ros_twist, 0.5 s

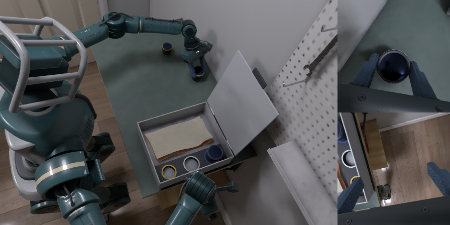R 406 -386 207, 26 1 -97, 0 -100 -1, 110. L 658 163 52, 17 -46 -87, -94 -34 -1, 52. Base. Camera 164 -510 1119, 24 42 -87, 93 -36 7

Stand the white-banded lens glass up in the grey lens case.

right_twist: {linear: {x: 0.000, y: 0.000, z: 0.000}, angular: {x: 0.00, y: 0.00, z: 0.00}}
right_gripper: {position: 0.110}
left_twist: {linear: {x: -0.024, y: -0.035, z: 0.059}, angular: {x: 0.00, y: 0.00, z: 0.00}}
left_gripper: {position: 0.041}
cmd_vel: {linear: {x: 0.000, y: 0.000}, angular: {z: 0.000}}
